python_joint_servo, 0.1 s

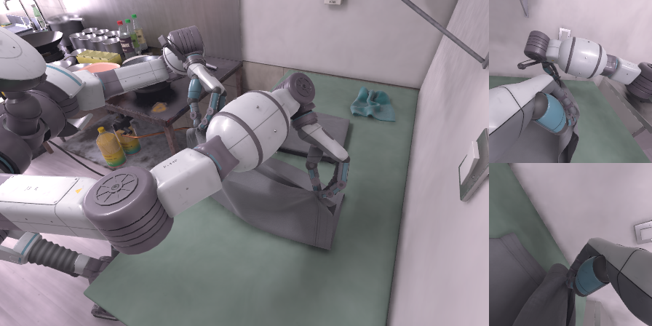R joints 134 17 -91 68 -129 105 -125, 940 -125 168, -20 -47 -86, 93 -38 0, 0, tips 20 54 151, 25 71 154, 5 67 152. L joints 112 52 -51 123 93 -65 62, 623 25 280, -26 -62 -74, -92 38 0, 0, tips 22 -53 150, 30 -71 154, 6 -66 152. Torso joints 269. Base. Camera 785 -590 697, -6 73 -68, 100 3 -5
right.servo_j([2.347, 0.290, -1.596, 1.183, -2.253, 1.839, -2.181])
right.gripper.move(0.000)
right.move_thumb(0.020, 0.054, 0.151)
right.move_index(0.025, 0.071, 0.154)
right.move_middle(0.005, 0.067, 0.152)
left.servo_j([1.956, 0.910, -0.882, 2.150, 1.621, -1.129, 1.085])
left.gripper.move(0.000)
left.move_thumb(0.022, -0.053, 0.150)
left.move_index(0.030, -0.071, 0.154)
left.move_middle(0.006, -0.066, 0.152)
torso.move(0.269)
base.move(0.000, 0.000, 0.000)

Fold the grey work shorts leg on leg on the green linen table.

right.servo_j([2.344, 0.244, -1.612, 1.130, -2.262, 1.839, -2.195])
right.move_thumb(0.025, 0.081, 0.137)
right.move_index(0.029, 0.048, 0.144)
right.move_middle(0.006, 0.061, 0.149)
left.servo_j([1.908, 0.962, -0.864, 2.127, 1.680, -1.081, 1.012])
left.move_thumb(0.025, -0.079, 0.137)
left.move_index(0.029, -0.050, 0.144)
left.move_middle(0.007, -0.061, 0.149)
